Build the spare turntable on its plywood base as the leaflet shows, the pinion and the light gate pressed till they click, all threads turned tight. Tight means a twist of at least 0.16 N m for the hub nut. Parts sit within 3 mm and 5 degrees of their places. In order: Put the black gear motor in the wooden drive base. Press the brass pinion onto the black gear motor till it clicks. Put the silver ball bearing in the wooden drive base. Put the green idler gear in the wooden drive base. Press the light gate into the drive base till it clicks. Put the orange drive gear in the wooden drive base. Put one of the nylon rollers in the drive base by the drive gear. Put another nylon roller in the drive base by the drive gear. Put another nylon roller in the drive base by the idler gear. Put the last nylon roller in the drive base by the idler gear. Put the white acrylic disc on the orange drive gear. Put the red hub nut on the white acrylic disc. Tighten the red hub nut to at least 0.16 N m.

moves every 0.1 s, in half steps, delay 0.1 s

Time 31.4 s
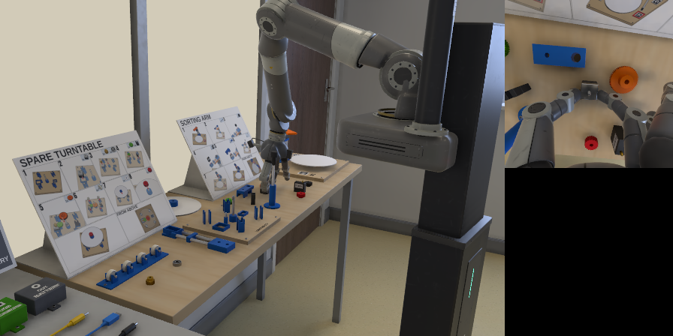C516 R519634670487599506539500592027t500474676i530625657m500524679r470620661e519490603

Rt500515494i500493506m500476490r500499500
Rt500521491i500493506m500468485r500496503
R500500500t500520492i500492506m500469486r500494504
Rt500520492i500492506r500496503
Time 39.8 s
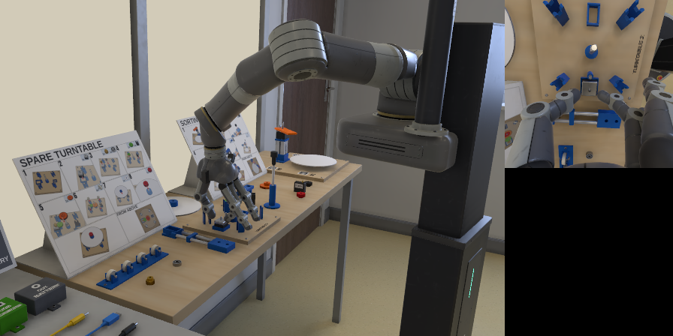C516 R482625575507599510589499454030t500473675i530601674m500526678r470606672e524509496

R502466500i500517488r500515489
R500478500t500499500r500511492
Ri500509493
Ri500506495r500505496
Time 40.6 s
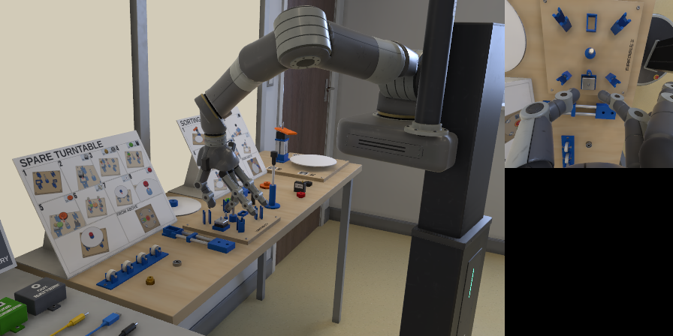C516 R482618575507599510589499454033t500471676i530624658m500527678r470621660e526504496

Rt500456505i500503498m500547504r500503497
Rt500445498m500551498
Rt500459496i500502498m500540495
Rt500476495m500521495r500503497
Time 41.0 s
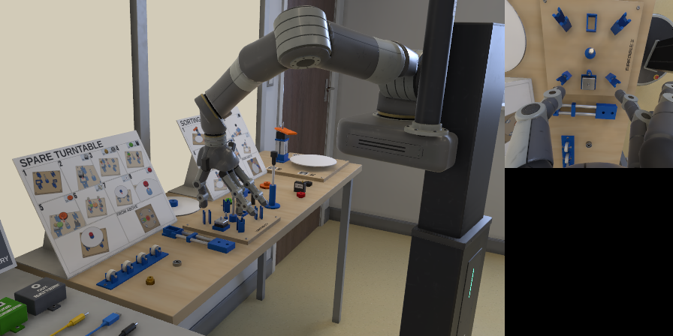C516 R482618575507599510589499454112t500434682i530624658m500569683r470620661e526504496

Rt500488496r500503497
Rt500491497r500503497
Rt500498498m500498499r500507494
R500494500t500509499m500490500
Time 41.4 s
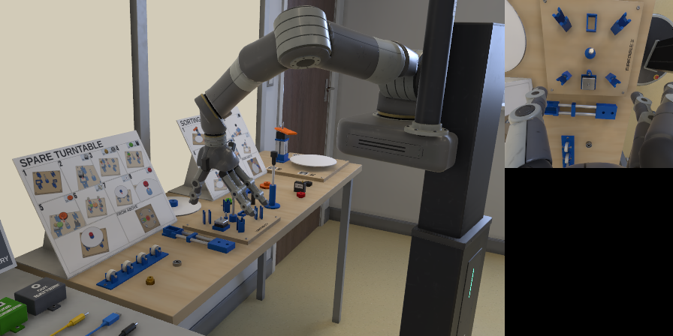C516 R482618575507599510589499454152t500408676i530625657m500590678r470617663e526504496

R498486498498498500500t500511500m500489500
R495480490498494500500t500511499m500489499r500503497
R492478481500492502500t500509499m500490499
R487484469500490502500t500507500m500489500
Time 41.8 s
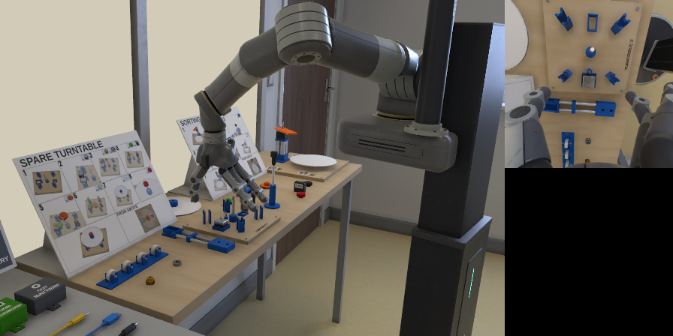C516 R481614574506599509590498457132t500421676i530625657m500576678r470624657e528500495

R482492456498488500500t500506500m500488500
R477500448498488500500t500506500m500487500
R473506441498488502500t500507500m500488500e518510478
R473510439498486502500t500508499m500488500
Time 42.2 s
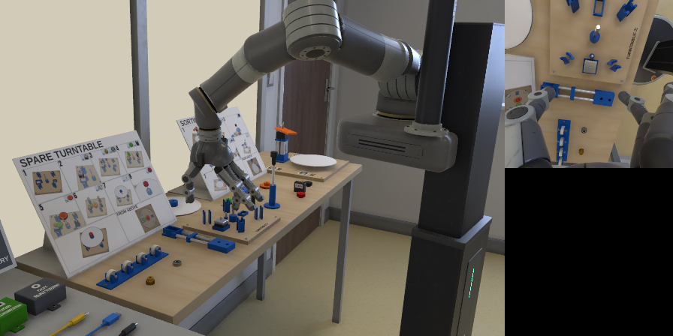C516 R476613564505600509594499465110t500428676i530625657m500561678r470625657e532500490

R471510439498486502500t500508499m500488500
R471510441498486502500t500509500m500488496
R471508441496484502500t500509500m500488491
R473508441496484502500t500510500m500487483
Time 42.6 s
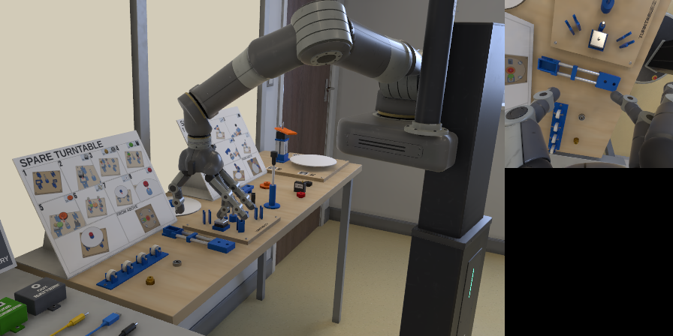C516 R470615550503600508597499475085t500437676i530625657m500546676r470625657e535501487

R473510439496484502500t500510500m500488486
R471510439498484502500t500510500m500489492
R471508439498484502500t500511494m500490498
R473508439496484502500t500512489m500489499
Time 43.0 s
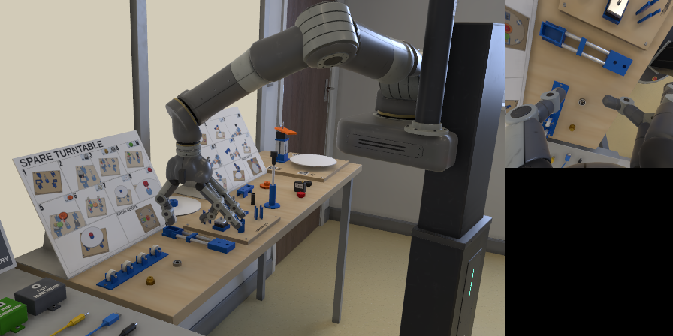C516 R464617537501600506599499488059t500448676i530625657m500530661r470625657e537503485

R473510441496484500500t500512485m500494500e505514492
R473510441498484500500t500513487m500496500e505516492
R471508439498484502500t500510492m500498500e503514494
R471508439496486502500t500507496e498514498
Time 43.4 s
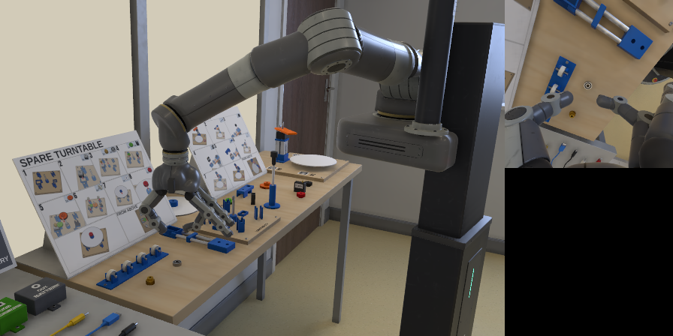C516 R458619523501600504600499500034t500465660i530625657m500522660r470625657e538506483

R471510441496486502500t500505499e496514500
R471510441496486502500t500505500e496516500
R473512441496486502500t500503501
R478516450498488502500t500504499i500497502m500495498r500497502
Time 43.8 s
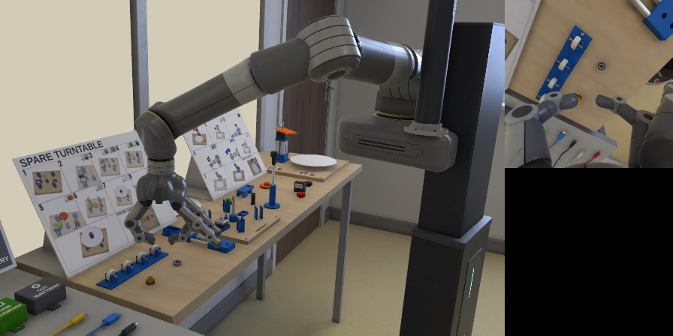C516 R452622510500600502599500511026t500472657i530625657m500521660r470625657e537510483

R482520458498490500500t500504500i500499500m500499500r500500501
R487524471498490500500t500503499i500499501m500496498r500499501
R491526485498490502500t500501501i500502499m500502501r500502499
R497520494496494502500t500502501
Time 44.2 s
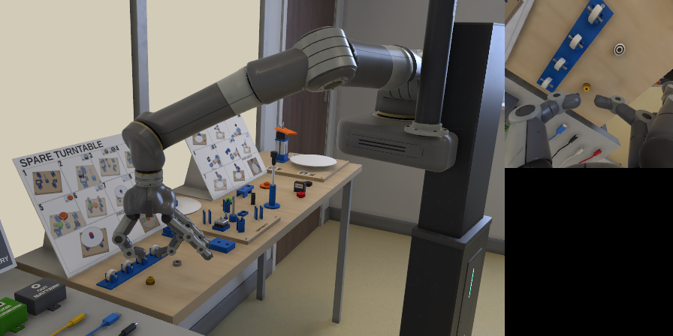C516 R448627501500600501598499519020t500475657i530624657m500518659r470624658e535514484

R500512498
R500506500
hold
R500500502500498500500
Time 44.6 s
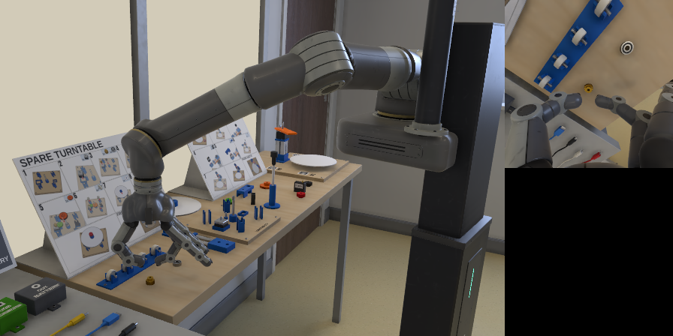C516 R448629501500600500598500521021t500477658i530625657m500520660r470625657e534515485

hold
R500498500
hold
hold
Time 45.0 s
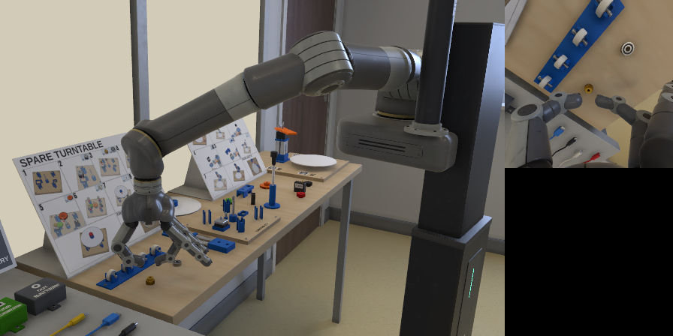C516 R448629501500600500598500522020t500477658i530625657m500520660r470625657e534515485

hold
R500508500
R502516498
R502524498
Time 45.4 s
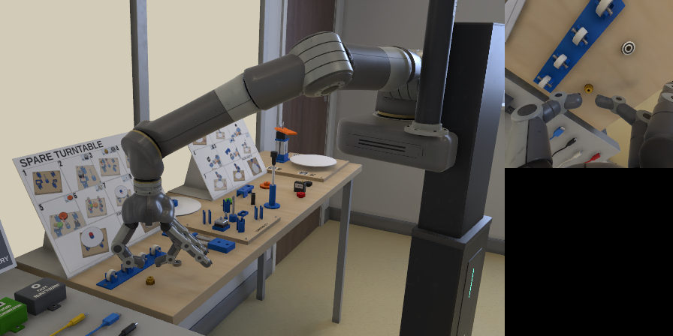C516 R448630501500600500598500522020t500477658i530625657m500520660r470625657e534515485

R500526498
R500524498
R500520500
R502514500
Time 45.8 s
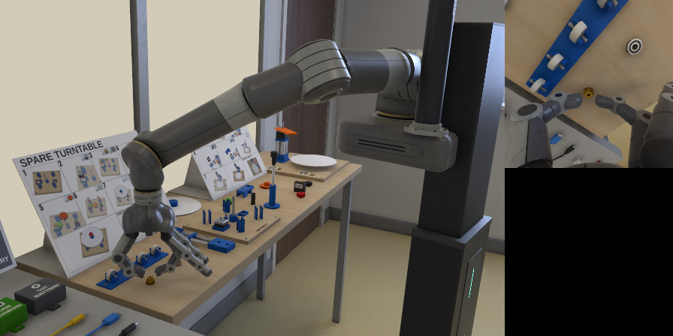C516 R448636500500600500598500522020t500477658i530625657m500520660r470625657e533520485

R500508500
hold
hold
Rt500504500m500496500
Rt500505500m500495500
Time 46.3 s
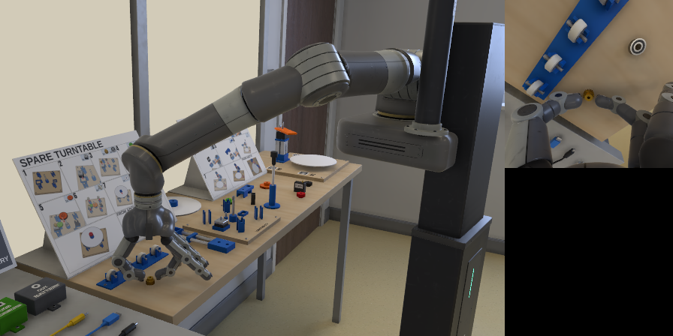C516 R448637500500600500598500522019t500478658i530625657m500520660r470625657e533520485

Rt500505500m500495500
Rt500504500m500495500
Rt500504500m500495500
Rt500504500m500495500
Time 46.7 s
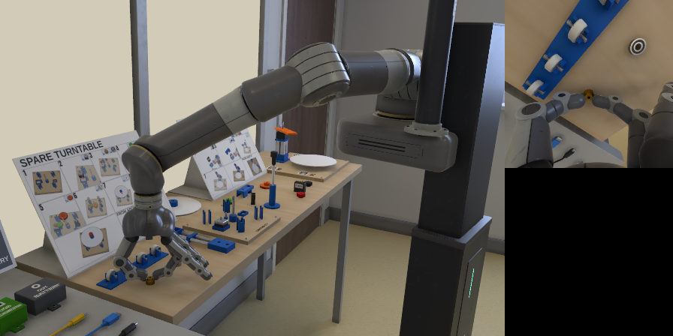C516 R448637500500600500598500522009t500482658i530625657m500514660r470625657e533520485

Rt500504499m500495500
Rt500501498m500497498
Rt500502497i500497502m500495496r500497503
Ri500495504r500495504
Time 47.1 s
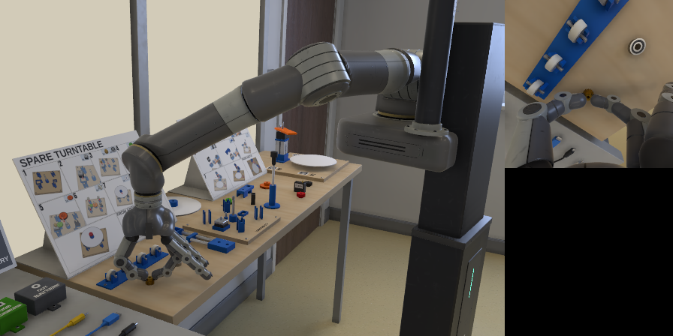C516 R448637500500600500598500522006t500483658i530624658m500513660r470624657e533520485

Rt500505498i500495505m500493497r500494505
Ri500492506r500494505
Rt500506497i500492506m500492497r500492506
hold
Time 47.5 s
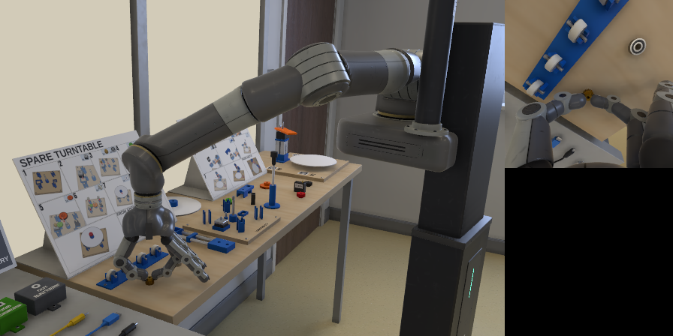C516 R448637500500600500598500522006t500483659i530612667m500513660r470616664e533520485

R502496500t500506496m500490495r500492505
R502490500t500507496i500502498r500492505
R500482500i500502498m500489494r500492505
R500474502i500502498r500492505
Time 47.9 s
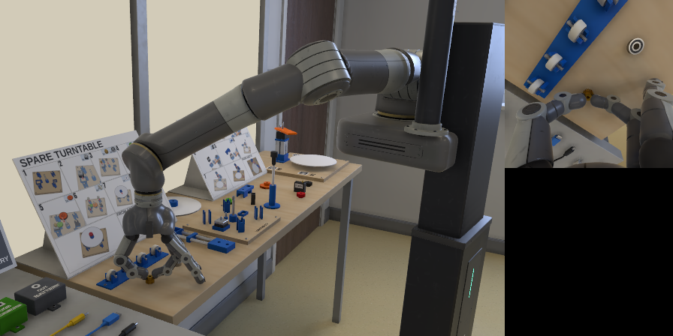C516 R448636500500600500598500522006t500483659i530606672m500512661r470608669e533519485

R503466506500504500500i500503498r500492505e513484491
R507460515500508500500e513480491
R515460531500512500500e510468495
R525466556500516500500
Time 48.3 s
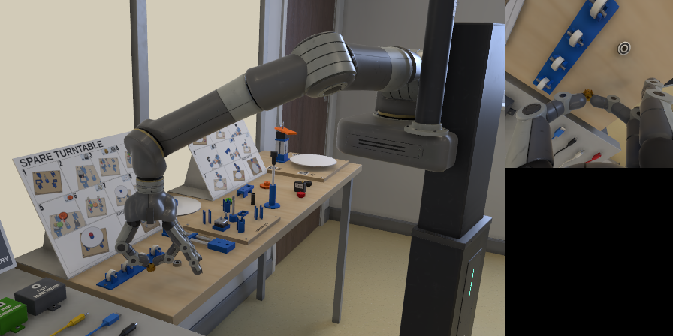C516 R450627504499600499599501516006t500483659i530604673m500512660r470599675e536513484

R537478580500518500500
R544486592500520498500
R547488601502522498500
R547488603500522500500
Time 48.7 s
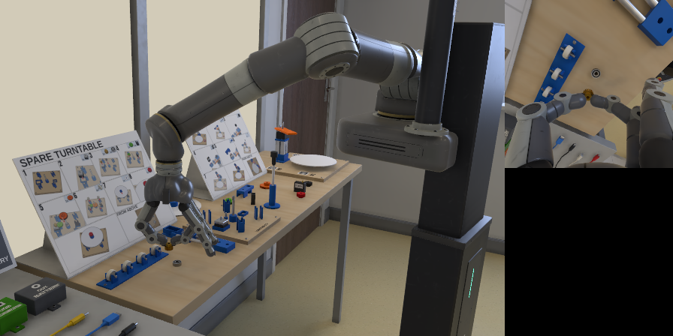C516 R458623523499600500600501501006t500483659i530604673m500512660r470599675e536505485

R549488603500524500500e488478517
R549488601500524498500e486486517
R549488603502524498500
R547488603502524498500
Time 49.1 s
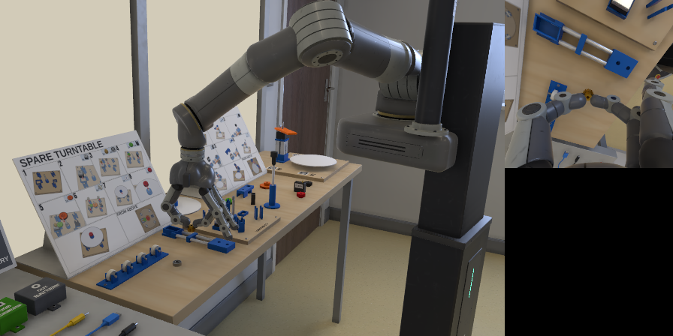C516 R469620546499600500598501483006t500483659i530605673m500512660r470599675e533500490

R547490601500524500500
R547490599500522500500
R542492590502522498500e473496534
R535496575502520498500e475506528
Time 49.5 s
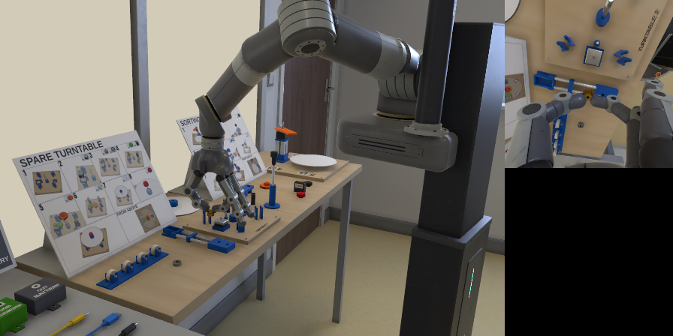C516 R478619565499600500595501468006t500483659i530605672m500512660r470599675e528497496

R527508557500518500500e478512522
R519518538500516500500e480516520
R510518521500510500500e487516511
R503514508502506500500e494514503
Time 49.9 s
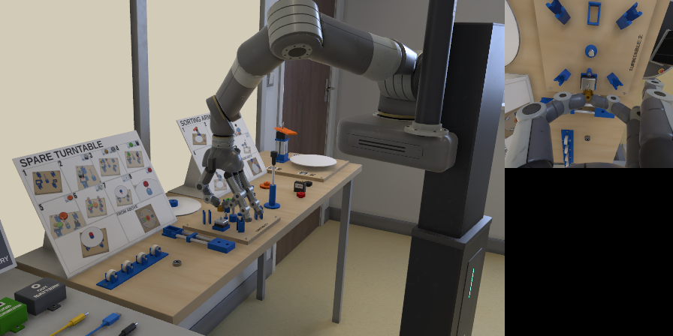C516 R483621577499600500590501456006t500483659i530605672m500512660r470599675e522499502

Re498508500
hold
R500498500500500500500
hold
hold
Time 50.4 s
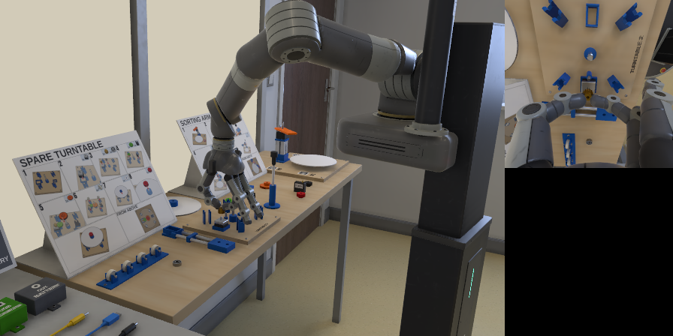C516 R483622577499600500589501454006t500483659i530605672m500512660r470599675e522501502

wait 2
R500502500
R500508500
R502510500
R502510500
R500510500
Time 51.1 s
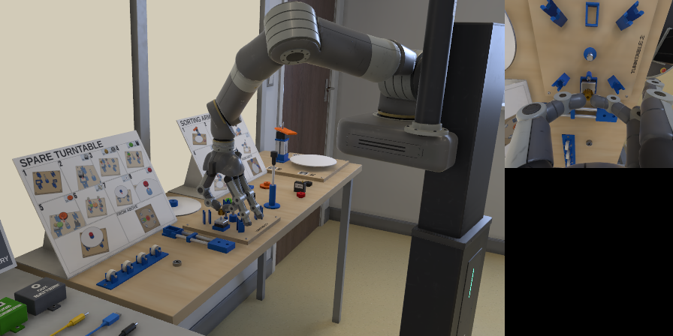C516 R483624577499600500589501454006t500483659i530605672m500512660r470599675e521502502

R500512500
R500512500
R500512500
R502510502
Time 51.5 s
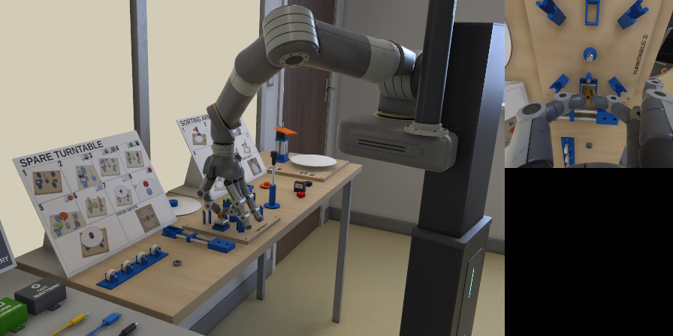C516 R483626577499600500589501454006t500483659i530605672m500512660r470599675e521504502

R502508502
hold
hold
R500506500
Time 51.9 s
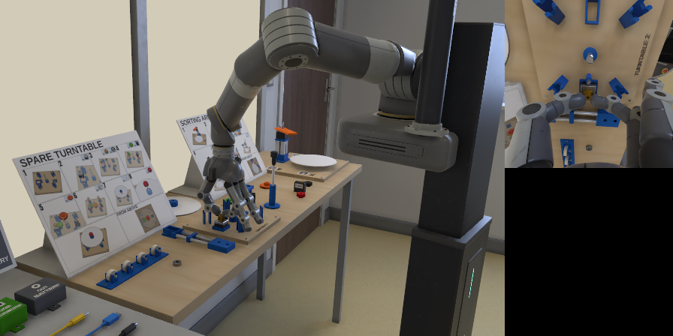C516 R483627577499600500589501454006t500483659i530605672m500512660r470599675e520504502

R500510500
R502512500
R502514500
R502516500
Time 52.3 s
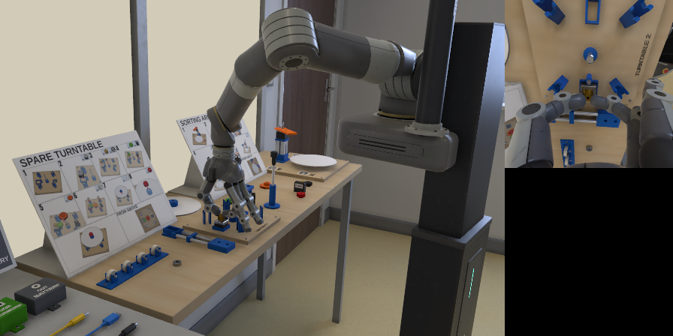C516 R483628577499600500589501454006t500483658i530605672m500513659r470599675e520505502

R502516502
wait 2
R502508502
R502502500
R502498502
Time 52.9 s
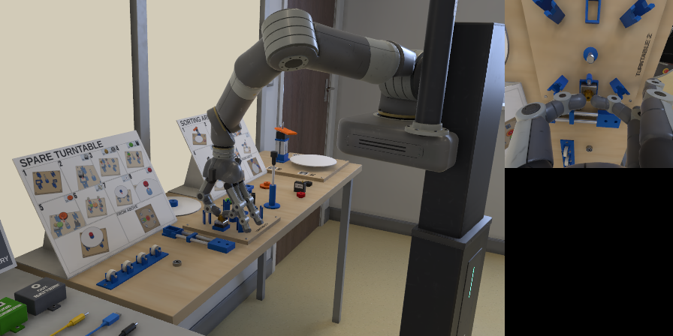C516 R483628577499600500589501454007t500483658i530605672m500513659r470599675e520505502

R502494502
hold
hold
R500498500
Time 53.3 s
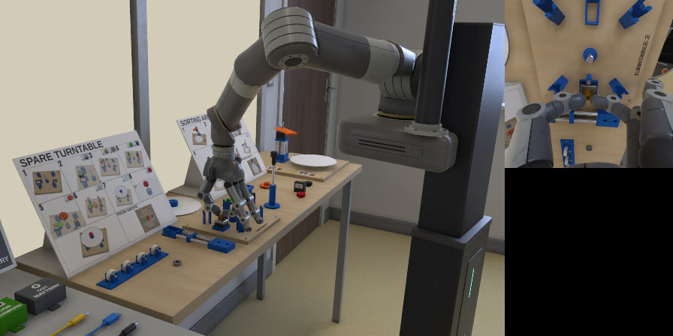C516 R483627577499600500589501454006t500483659i530605672m500512660r470599675e520504503

hold
hold
R500500500
R500502500
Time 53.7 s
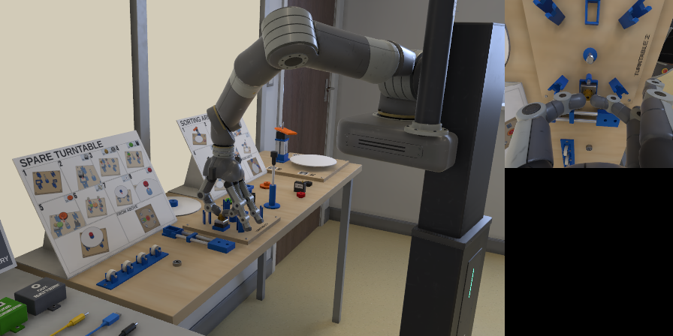C516 R483627577499600500589501454006t500483659i530605672m500512660r470599675e520504503

hold
Rt500506497i500502499m500492496
Rt500502499i500501500m500497499
Rt500499500m500501500
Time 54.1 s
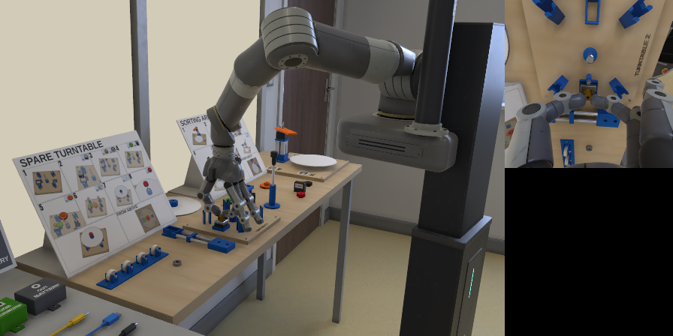C516 R483628577499600500589501454006t500483659i530605672m500512660r470599675e520504503

Rt500497500m500502500
Rt500496500m500504500
Rt500495500i500507496m500507500r500509495
Ri500508495r500515491
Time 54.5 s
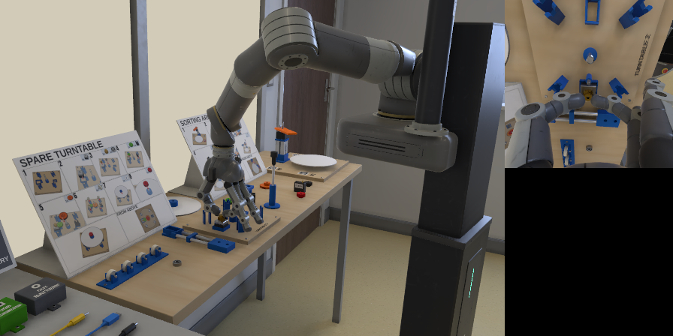C516 R483627577499600500589501454010t500481659i530605672m500514660r470599675e520504503

Rt500498499i500513490r500518488
Rr500515489
Ri500510492r500509493
Ri500508493r500507494
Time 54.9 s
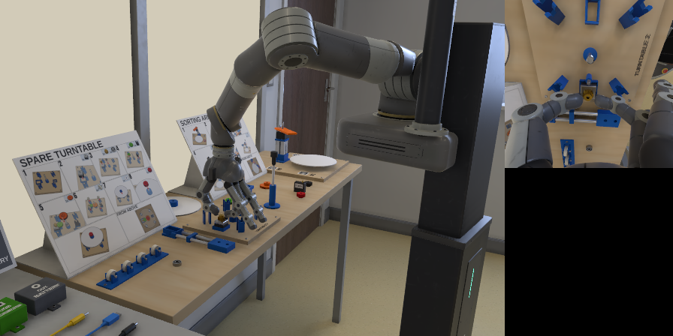C516 R483627577499600500589501454019t500478658i530617663m500520660r470619662e520504503

Rr500504496
Ri500503497r500503497
Rr500504497
R500498500r500503497
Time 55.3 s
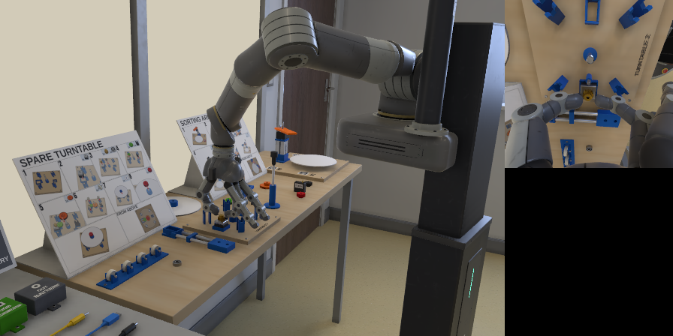C516 R483627577499600500589501454019t500478658i530624658m500520660r470621660e520504503

R500494500r500503497
R500490500
R502482500
R500474500t500496500m500504499e509488493
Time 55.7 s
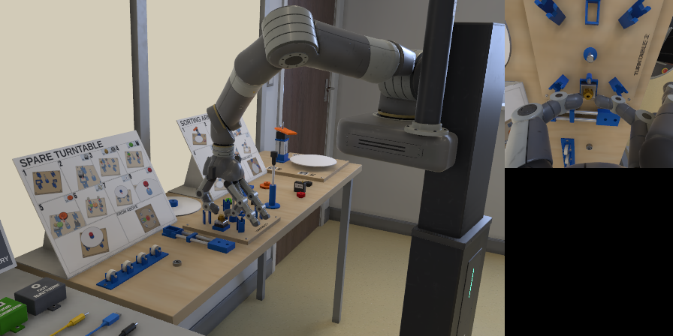C516 R483626577499600500589501454019t500478658i530624657m500520660r470624657e521502502

R497466494500496500500m500505500
R493464483500492500500t500496500
R483476460500488500500
R473492437500484498500m500501500
